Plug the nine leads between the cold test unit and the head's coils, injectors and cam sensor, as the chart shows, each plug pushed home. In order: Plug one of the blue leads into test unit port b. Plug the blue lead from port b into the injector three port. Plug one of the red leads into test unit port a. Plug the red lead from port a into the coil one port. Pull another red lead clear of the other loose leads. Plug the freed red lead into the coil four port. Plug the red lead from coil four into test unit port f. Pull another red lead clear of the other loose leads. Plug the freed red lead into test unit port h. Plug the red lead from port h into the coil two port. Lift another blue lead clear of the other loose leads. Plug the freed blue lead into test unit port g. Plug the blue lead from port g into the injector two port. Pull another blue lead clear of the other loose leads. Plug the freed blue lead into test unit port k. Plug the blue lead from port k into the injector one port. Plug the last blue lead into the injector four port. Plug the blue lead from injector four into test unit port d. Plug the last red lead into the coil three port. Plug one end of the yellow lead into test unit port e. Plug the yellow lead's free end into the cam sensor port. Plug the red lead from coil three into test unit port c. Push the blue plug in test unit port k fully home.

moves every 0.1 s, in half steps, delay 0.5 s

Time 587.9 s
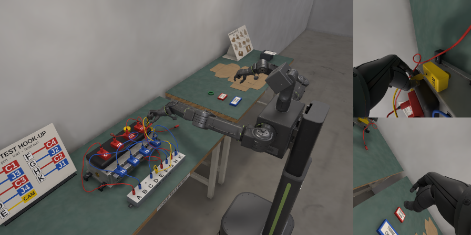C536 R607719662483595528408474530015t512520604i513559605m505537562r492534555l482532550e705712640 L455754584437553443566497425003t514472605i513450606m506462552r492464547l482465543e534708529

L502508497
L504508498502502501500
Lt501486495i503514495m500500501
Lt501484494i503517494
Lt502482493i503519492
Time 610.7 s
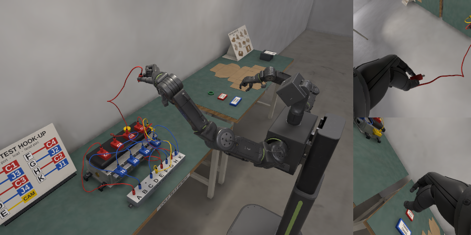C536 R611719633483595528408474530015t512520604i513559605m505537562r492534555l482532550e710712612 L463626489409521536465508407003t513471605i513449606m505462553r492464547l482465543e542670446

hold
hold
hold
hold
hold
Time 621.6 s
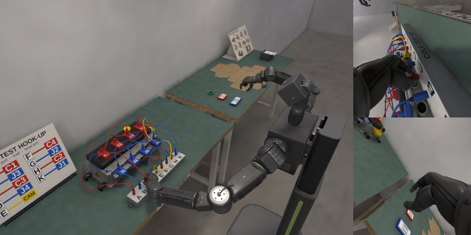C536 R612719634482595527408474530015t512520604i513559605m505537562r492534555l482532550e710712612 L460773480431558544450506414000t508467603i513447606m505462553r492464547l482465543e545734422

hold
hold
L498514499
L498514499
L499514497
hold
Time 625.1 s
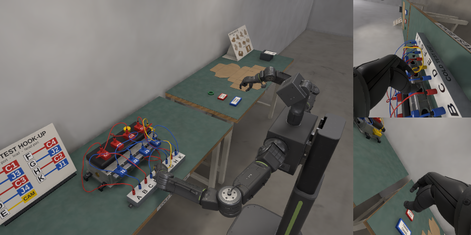C536 R611719633483595528408474530015t512520604i513559605m505537562r492534555l482532550e710712612 L475758480443574535460513409014t512480605i513441605m506464562r492466555l483467549e552719408

L549438512497456475500
L549440512498456477500
L548440511502454482500
L548444511505452484500
L546444510507452488500
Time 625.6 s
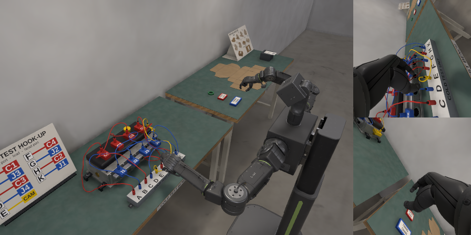C536 R612719633483595528408474530015t512520604i513559605m505537562r492534555l482532550e710712612 L487744483459590517489513402014t512480605i513441605m506464562r492466555l482468550e555710405

L545444511511452490500
L545446511514452492500
L545448514518454494500
L544450513521456497500
L541452514522460499500
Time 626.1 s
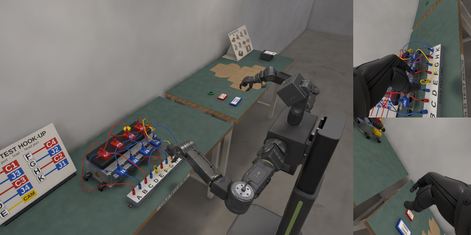C536 R612719633483595528408474530015t512520604i513559605m505537562r492534555l482532550e710712612 L496732485468595505523513404014t512480605i513441605m506464562r492466555l482468550e559704402

L530466509516472501500
hold
hold
hold
hold
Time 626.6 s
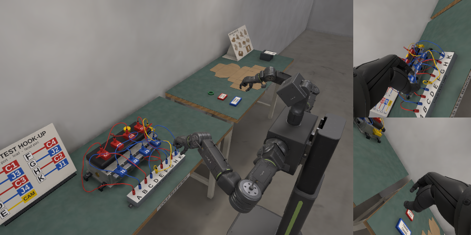C536 R612719633483595528408474530015t512520604i513559605m505537562r492534555l482532550e710712612 L504723487470595505550521416014t512480605i513441605m506464562r492466555l482468550e562700400

hold
hold
hold
L501500498
hold
hold
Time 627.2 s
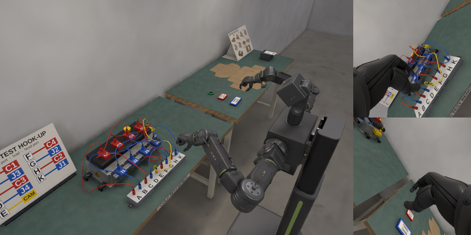C536 R612719633483595528408474530015t512520604i513559605m505537562r492534555l482532550e710712612 L507720488469595508558525422014t512480605i513441605m506464562r492466555l482468550e564698399

L505502522497506505500
L510506549491512511500
L515518578486520519500
L517528593482526524500
L520540600482530529500
L525546600481530531500e433584588
L527554597480530532500e449554579
L527560592479532534500e459542569
L524570586477532533500e468544567
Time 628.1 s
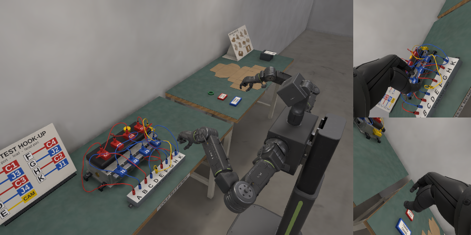C536 R612719633483595528408474530015t512520604i513559605m505537562r492534555l482532550e710712612 L508721496463593505550525417014t512480605i513441605m506464562r492466555l482468550e552712408

L520576581480532532500
L516582573480530532500
L510586567480530532500
L505592560479530534500
L496596552480528532500
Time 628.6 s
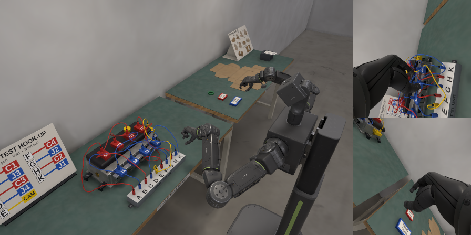C536 R612719633483595528408474530015t512520604i513559605m505537562r492534555l482532550e710712612 L512730514446584503529521407014t512480605i513441605m506464562r492466555l482468550e542724421

L489592536482524529500e513550520
L484580523484520525500
L488554509491514518500
L493528503
hold
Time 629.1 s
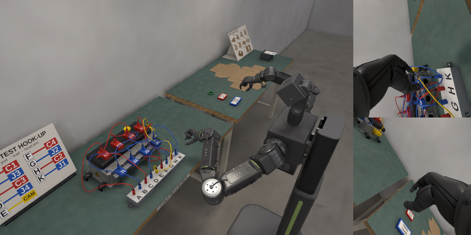C536 R612719633483595528408474530015t512520604i513559605m505537562r492534555l482532550e710712612 L514749531427569505502509400014t512480605i513441605m506464562r492466555l482468550e539737434

hold
hold
hold
hold
hold
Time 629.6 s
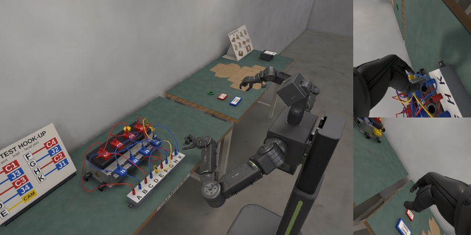C536 R612719633483595528408474530015t512520604i513559605m505537562r492534555l482532550e710712612 L511761536419558508490500400014t512480605i513441605m506464562r492466555l482468550e541742435

L499498497
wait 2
L491510499
L481520500
L474530500
L472530499
L472532499
L475530499
L484522499
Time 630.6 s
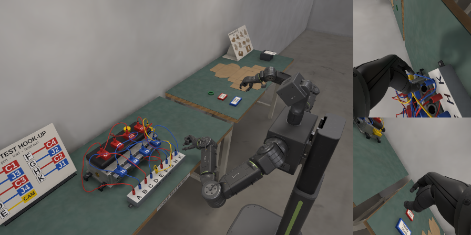C536 R612719633483595528408474530015t512520604i513559605m505537562r492534555l482532550e710712612 L511761536419558508490500401014t512480605i513441605m506464562r492466555l482468550e541742435

L491512499
hold
hold
hold
L494502499
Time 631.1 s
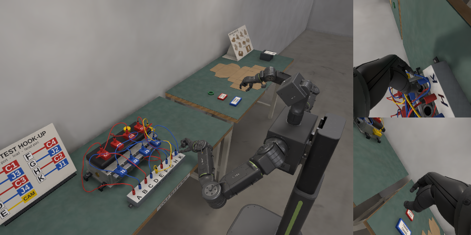C536 R612719633483595528408474530015t512520604i513559605m505537562r492534555l482532550e710712612 L505768536419558508490500401014t512480605i513441605m506464562r492466555l482468550e542744435

L485506498
L479510499
L478512501
L484510499
hold
hold
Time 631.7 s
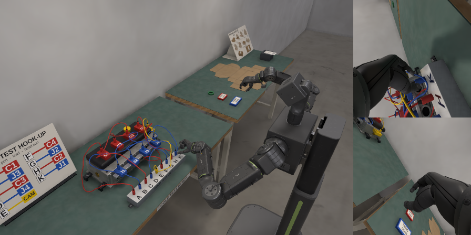C536 R612719633483595528408474530015t512520604i513559605m505537562r492534555l482532550e710712612 L504769536419558508490500401015t512480605i513441605m506464562r492466555l482468550e542744436

Lt501497500i500503500
L501498498t501494500i500505500
Li500506500
Lt500495500i500506500
Lt500495500i501507500
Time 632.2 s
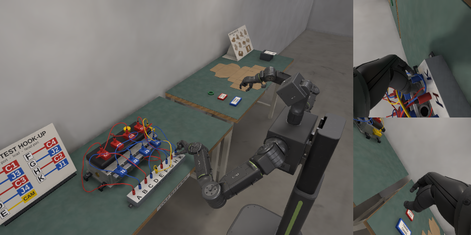C536 R612719633483595528408474530015t512520604i513559605m505537562r492534555l482532550e710712612 L500771536419558508490500401014t512480605i513441605m506464562r492466555l482468550e542745436

Lt499500500i501508500
Li501508499
Lt500494498i501508497
Lt502481494i503518493m500500498r500500498l500499499
Lt503471488i505527486m500500497l500500498
